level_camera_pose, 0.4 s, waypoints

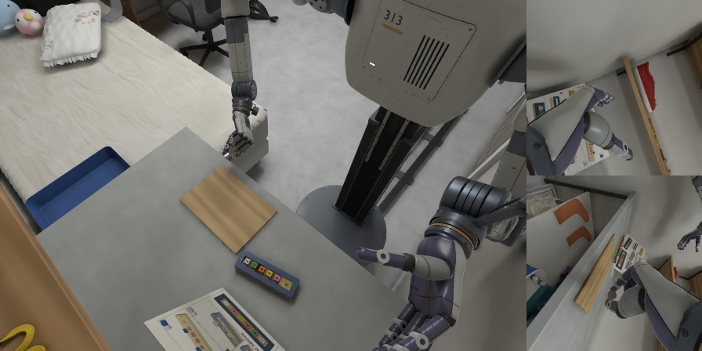R -140 783 575, -66 48 -58, 66 1 -75, 6, tips 15 32 125, 15 62 126, 6 45 63, -10 42 57, -22 42 51. L 127 385 55, -97 -14 -18, -14 -26 95, 96, tips 15 12 123, 21 -106 124, 4 -106 125, -13 -107 122, -28 -104 102. Base. Camera 1642, -3 85 53, 100 3 0
R465696394434548442566501425006t500500500i500500500m500500500r500500500l500500500 L532596264403486482486474595096t500500500i500500500m500500500r500500500l500500500 B500500500

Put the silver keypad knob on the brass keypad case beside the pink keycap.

R471695380435565460553500415000t501511497i502488496r499501499
